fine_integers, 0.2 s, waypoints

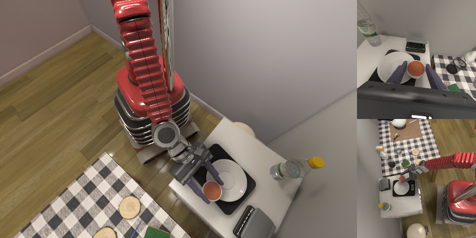R 75 677 84, -20 75 -63, 96 27 1, 64. Camera 194 638 685, -24 -37 -90, -85 53 1
7539,67678,8407,-14205,-18724,-6838,6428

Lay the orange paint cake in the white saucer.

2838,67528,7997,-12848,-19458,-6194,5782
